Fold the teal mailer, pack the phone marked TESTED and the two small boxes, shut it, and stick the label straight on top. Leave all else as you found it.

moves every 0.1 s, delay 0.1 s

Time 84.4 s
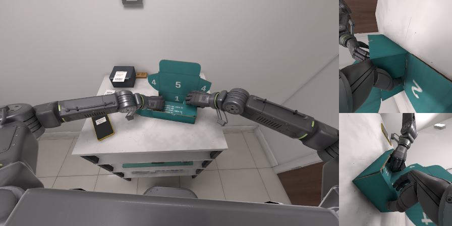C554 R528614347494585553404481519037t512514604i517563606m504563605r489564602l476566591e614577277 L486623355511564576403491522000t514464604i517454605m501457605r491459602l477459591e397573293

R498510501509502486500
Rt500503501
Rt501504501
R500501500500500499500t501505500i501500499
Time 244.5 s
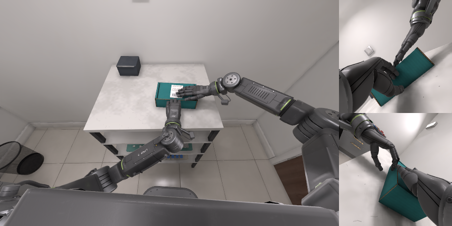C554 R528620356469595503407469517024t546587563i524619582m506628586r485621583l466603571e603573291 L509618345504570572496572431029t513481604i518439605m503440606r489439602l477437592e440624264

R534458485499514496500i499501500m503491508r502496504 L490486479m500492499e495503484
R551454478499525498500m499498502r499502498 L487485480m500501500l500497500e496504479
R555461473499532499500m495506495r497506494 L485485482m500505500e496503480
R540476478500525500500i500500499m494508493r497506494 L484486484e496503479
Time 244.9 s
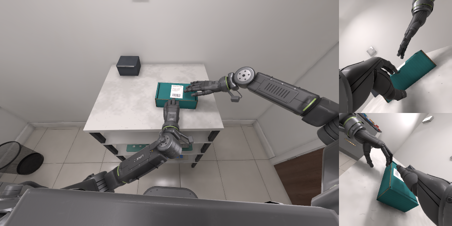C554 R538609352473596507409473531020t546587563i523621581m510617596r489616588l466603571e613565283 L506614338505570571496572430052t513492605i518430605m503425605r489429602l478428592e438625258

R520488488i500500499m496508492 L483487486e497503479
Ri500500499m498506494 L487491491e499503484
R500500500499501500500m499504496
hold
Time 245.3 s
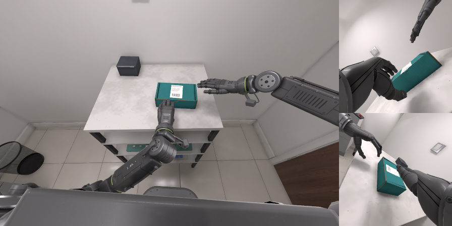C554 R549603348475596513418472550024t546587563i523620581m504627588r486621582l466603571e621559272 L501610333505570571496572430050t513492605i518430605m503429605r489429602l477427592e437627252

hold
hold
hold
hold
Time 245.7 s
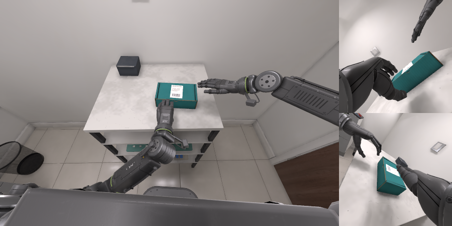C554 R549603347475596512418472550025t546587563i523620581m504628586r486621582l466603571e621559272 L501609333505570572496572430050t513492605i518430605m503429605r489429602l477427592e437627251

hold
R498500500 L498500499
hold
R499500500
hold
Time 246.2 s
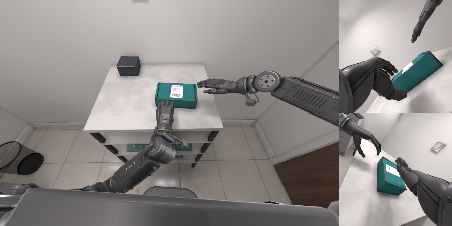C554 R548603348475596512418472550025t546587563i523620581m504628586r486621582l466603571e621559272 L501609333505570572496572430050t513492605i518430605m503429605r489429602l477427592e437627251

hold
hold
hold
hold
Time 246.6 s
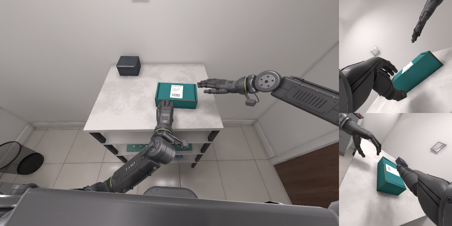C554 R549603348475596512418472550025t546587563i523620581m504629586r486621582l466603571e621559272 L501609333505570572496572430050t513492605i518430605m503429605r489429602l477427592e437627251

hold
hold
hold
hold
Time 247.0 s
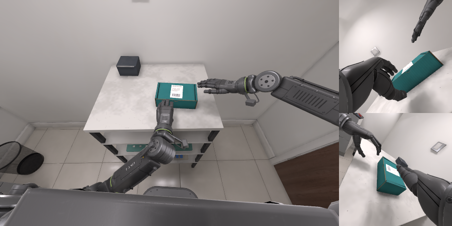C554 R549603348475596512418472550025t546587563i523620581m504629586r486621582l466603571e621559272 L501609333505570572496572430050t513492605i518430605m503429605r489429602l477427592e437627251

done
